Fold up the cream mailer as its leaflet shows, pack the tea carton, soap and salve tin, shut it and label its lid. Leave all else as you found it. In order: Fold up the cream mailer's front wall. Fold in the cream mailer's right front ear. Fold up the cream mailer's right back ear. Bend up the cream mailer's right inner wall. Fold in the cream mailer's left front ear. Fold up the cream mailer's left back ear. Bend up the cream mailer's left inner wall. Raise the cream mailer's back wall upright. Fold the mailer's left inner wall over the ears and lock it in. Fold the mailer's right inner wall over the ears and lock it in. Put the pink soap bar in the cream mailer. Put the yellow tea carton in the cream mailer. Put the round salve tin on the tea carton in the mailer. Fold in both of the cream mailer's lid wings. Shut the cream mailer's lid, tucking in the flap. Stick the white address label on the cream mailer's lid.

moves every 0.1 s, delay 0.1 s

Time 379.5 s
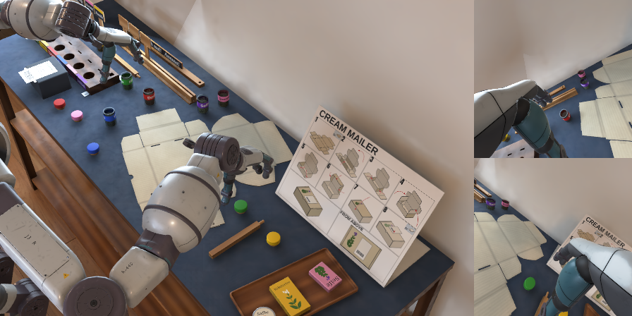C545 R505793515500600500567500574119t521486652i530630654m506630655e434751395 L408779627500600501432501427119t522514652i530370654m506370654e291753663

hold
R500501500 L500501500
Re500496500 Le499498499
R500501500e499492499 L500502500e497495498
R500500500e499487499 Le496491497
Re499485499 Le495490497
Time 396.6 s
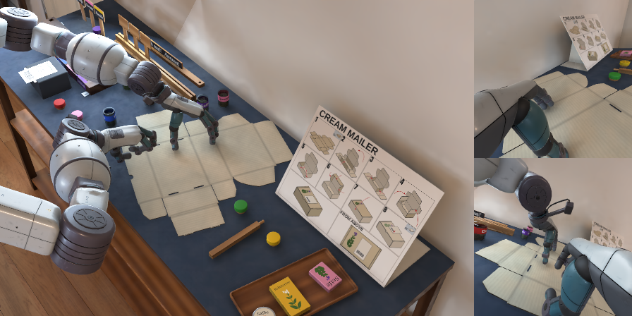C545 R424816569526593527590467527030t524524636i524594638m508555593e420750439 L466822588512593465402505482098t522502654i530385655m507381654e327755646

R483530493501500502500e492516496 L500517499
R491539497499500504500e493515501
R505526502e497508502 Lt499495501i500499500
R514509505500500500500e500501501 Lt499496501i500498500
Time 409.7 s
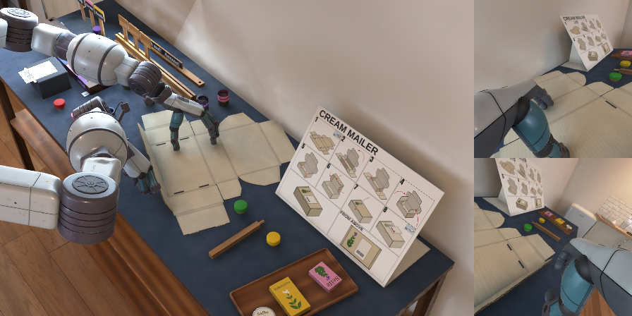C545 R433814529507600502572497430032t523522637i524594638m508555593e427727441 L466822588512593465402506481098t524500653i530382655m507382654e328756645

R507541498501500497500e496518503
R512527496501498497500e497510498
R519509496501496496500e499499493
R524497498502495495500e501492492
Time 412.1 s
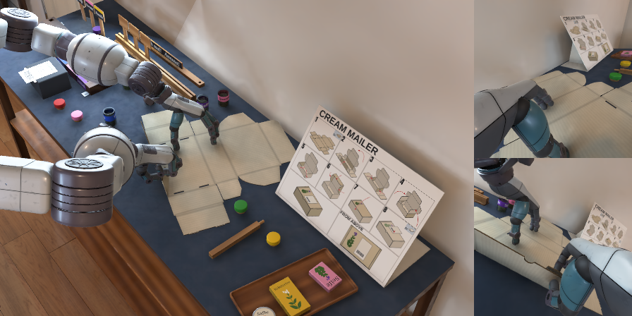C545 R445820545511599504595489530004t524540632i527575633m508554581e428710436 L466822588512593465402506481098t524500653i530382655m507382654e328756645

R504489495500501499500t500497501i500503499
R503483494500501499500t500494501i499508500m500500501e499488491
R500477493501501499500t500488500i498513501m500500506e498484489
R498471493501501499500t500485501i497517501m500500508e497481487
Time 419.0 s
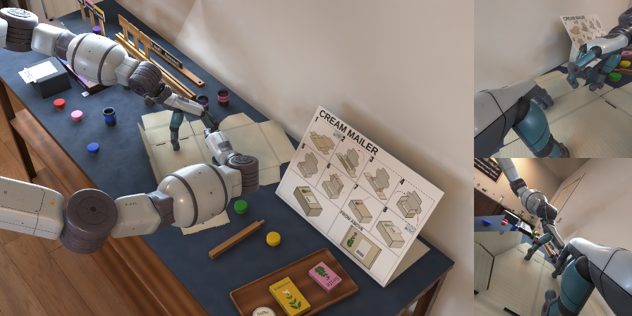C545 R482815563483586548471449581032t524522636i524594638m508554593e419754453 L466822588512593465402506481098t524501653i530382655m507382654e328756645

R508475477493499498500
R507478472490499497500
R506482466487500496500e507471467
R506490457487502494500e503473457
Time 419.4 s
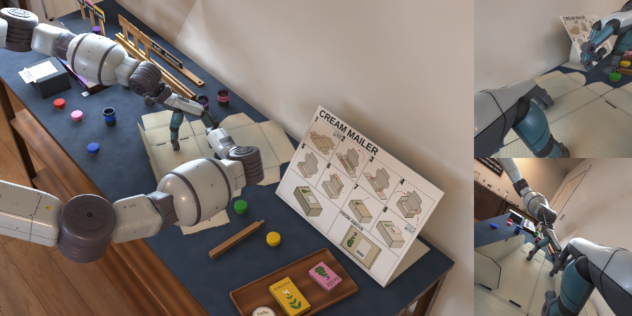C545 R485806552487592538469460586032t524522636i524594638m508554593e422746442 L466822588512593465402506482098t524501653i530382655m507382654e328756645

R504500448489504492500e496479447
R500509442495507488500e485489430
R495513442500510484500e474496418
R489522446505513481500e464506416
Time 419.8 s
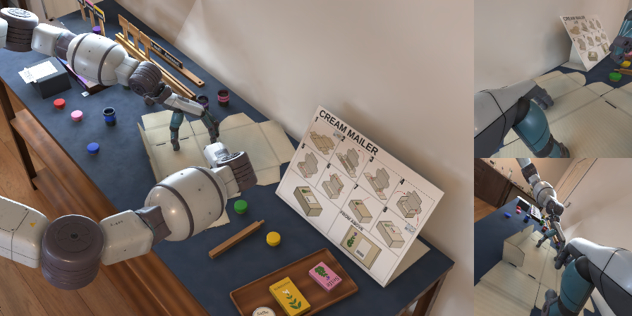C545 R486805531503596527471475592032t524522636i524594638m508554593e420737421 L466822588512593465402506482098t524501653i530382655m507382654e328756645

R486526454508513481500e459512425
R488531465508511484500e463517446
R493532477507508488500e471519467
R498522489504505493500e484514485
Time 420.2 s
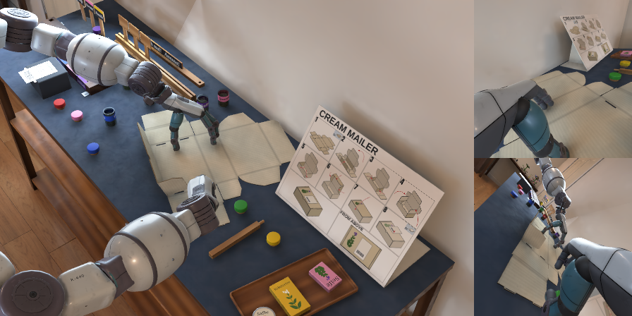C545 R482815513531589533481472594032t524522636i524594638m508554593e406741391 L466822588512593465402506482098t524500653i530382655m507381654e328756645

R500511496
R501503501500500500500
hold
R503501505499499502500
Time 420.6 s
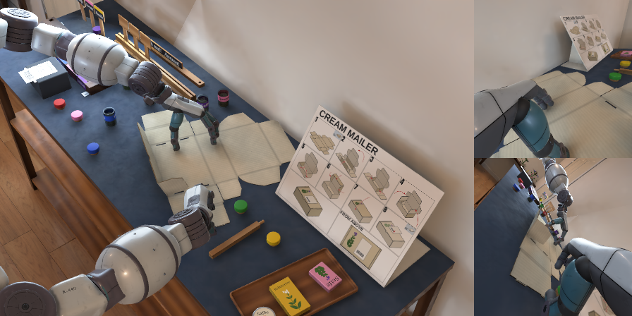C545 R482819511536587534482471594032t524522636i524594638m508554593e402744387 L466822588512593465402506481098t524500653i530382655m507381654e328756645

R512496523498498507500
R521492545496497513500
R525496558495497515500e539496568
R524506556495498513500e533498569
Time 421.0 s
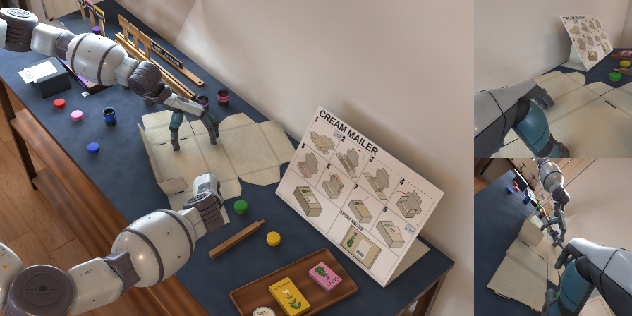C545 R486817522524591532482472594032t524522636i524594638m508554593e408744397 L466822588512593465402506481098t524500653i530382655m507381654e328756645

R517517541496499509500
R510524525498500505500
R505526510499501502500
R502524504
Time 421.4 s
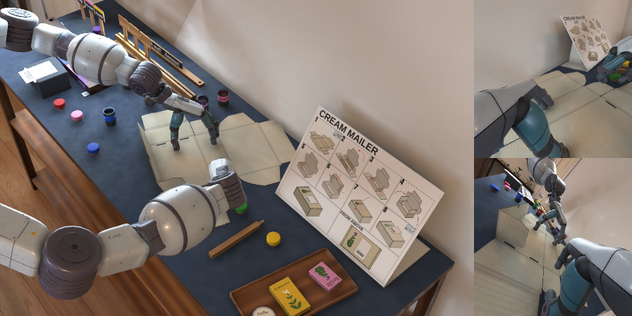C545 R491824537513595528484474595032t524522636i524594638m508554593e417746420 L466822588512593465402506482098t524501653i530382655m507382654e328756645

R501515501
R501507501
hold
Rt500499501
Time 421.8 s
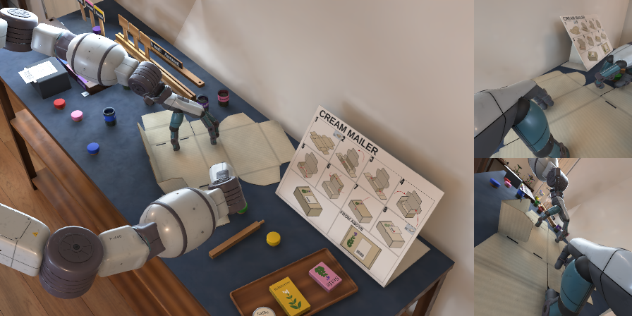C545 R492828538513595528485474595031t524522636i524594638m508554593e417749423 L466822588512593465402506482098t524500653i530382655m507381654e328756645

R502504501
R504501502502504501500
R506500504503507502500
R507501505502506503500t500499501
R506504507501504503500e502499507
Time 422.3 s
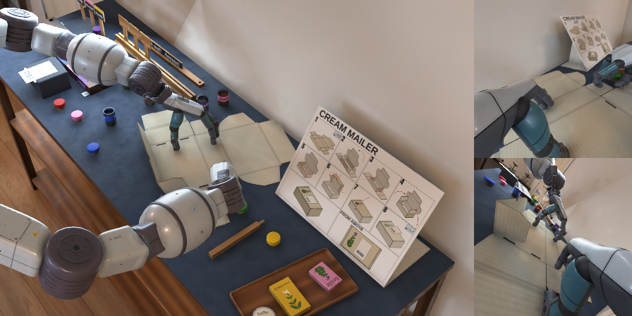C545 R492827538514595528490473596032t524522636i524594638m508554593e417750423 L466822588512593465402506482098t524500653i530382655m507381654e328756645

R503504509t500500501
R499504510
R498503507501500500500
R499501505503499500500
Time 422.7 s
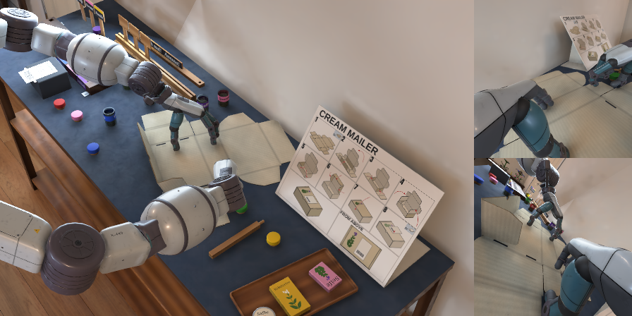C545 R493827541512595528494472596033t523521637i524594638m508554593e418749425 L466822588512593465402506482098t524500653i530382655m507381654e328756645

R500499503506499500500
R500497502509499500500t502502499
R500494500513498501500t501503498
R500491500515498501500t502504498
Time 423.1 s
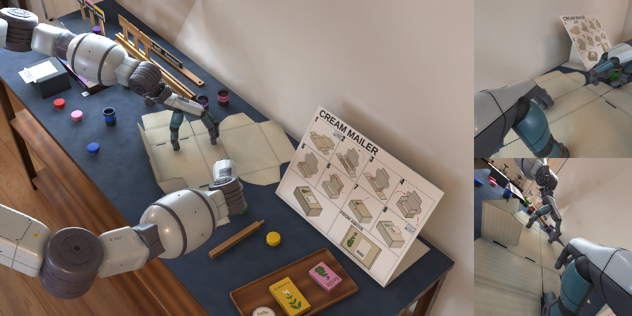C545 R493826541512593534493466594034t523519638i524594638m508554593e416752424 L466822588512593465402506481098t524501653i530382655m507381654e328756645

R499491500515498500500t501504498
R499489502513498500500t501504498
R498488505511499500500
R498487507509499500500t502503499
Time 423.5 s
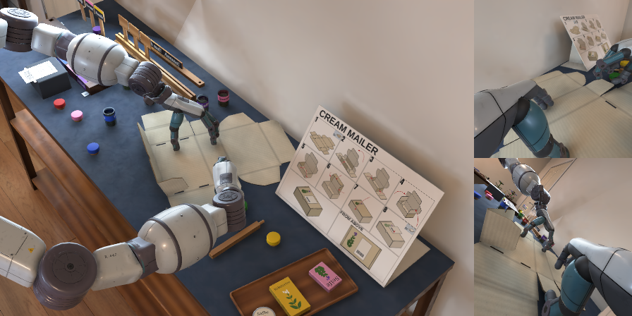C545 R493821540510585551491450586032t523522637i524594638m508554593e411760422 L466822588512593465402506481098t524501653i530382655m507381654e328756645

R497489509507499500500e494512502
R497490510e496509502
R498495509502500501500e498505502
Rt502500501
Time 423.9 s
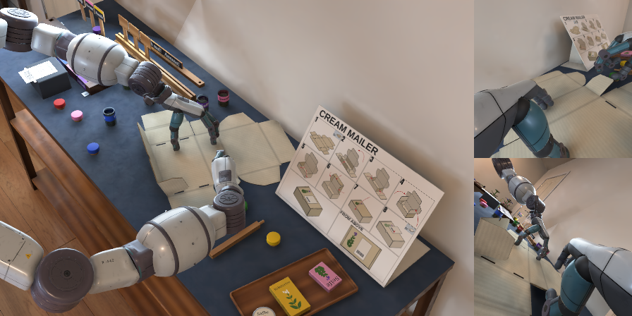C545 R492815542510580559490442581030t523523635i524594638m508554593e410763421 L466822588512593465402506481098t524501653i530382655m507381654e328756645

R500503503501500500500
hold
Rt502500501
hold
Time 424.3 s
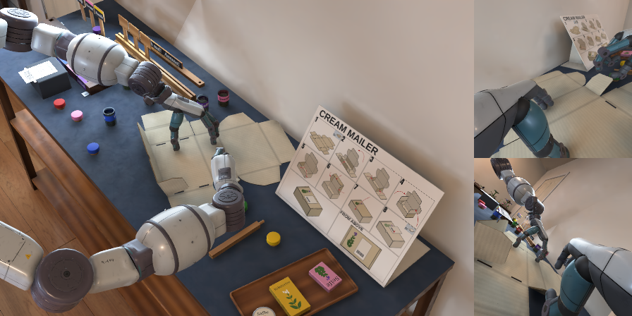C545 R492814543510580559490442580031t523523636i524594638m508554593e409764421 L466822588512593465402506481098t524500653i530382655m507381654e328756645

R499502506t502500501
R498497511501499501500
R497494518501496502500t502500502
R497493523500493503500
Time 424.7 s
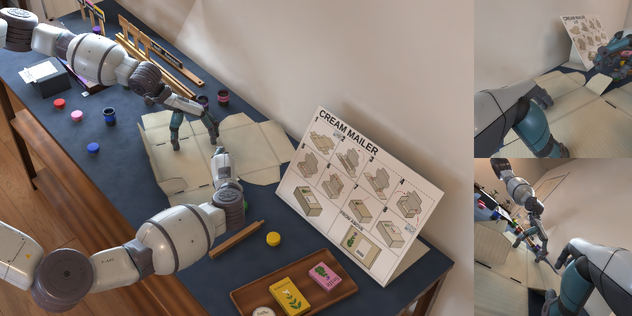C545 R492813544509580560490441580031t524522636i524594638m508554593e410763422 L466822588512593465402506481098t524500653i530382655m507381654e328756645

R496497528498491503500t501499502
R495504532495489504500e515488540
R494510533494488504500e516487548
R493515534493487505500t498493503
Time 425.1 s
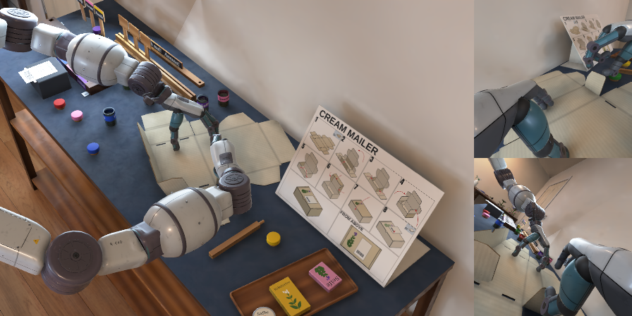C545 R489809553499582558483443580026t527527635i524594638m508554593e415759433 L466822588512593465402506481098t524500653i530382655m506381654e328756645

R492515533495488505500t498496501
R491515531496490503500
R491521526497493502500t498499500
R493526522t499500500
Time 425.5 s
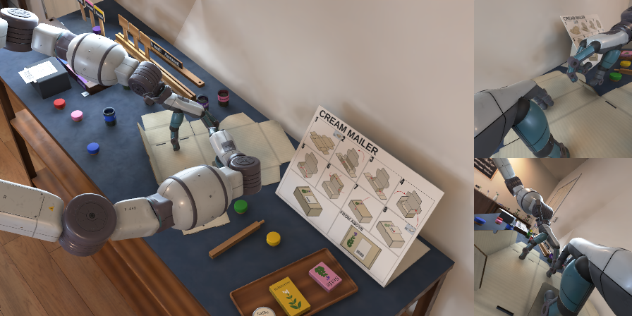C545 R485815565485585550473448581034t524520638i524594638m508554593e418756455 L466822588512593465402506481098t524501653i530382655m507382654e328756645

R496526516t499501500
R499517509
R502503500t500501500
R504492491
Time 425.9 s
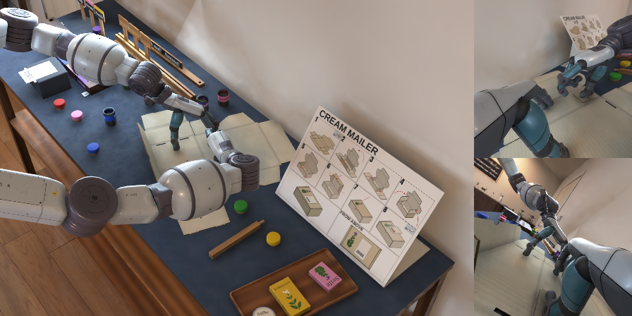C545 R482822571483586548471449581033t523521637i524594638m508554593e416758467 L466822588512593465402506481098t524500653i530382655m507381654e328756645

R507482483e506492474
R510475478500500500500e508488470
R509475476498500500500e507486471
R508476476495500499500t501500499e507485470
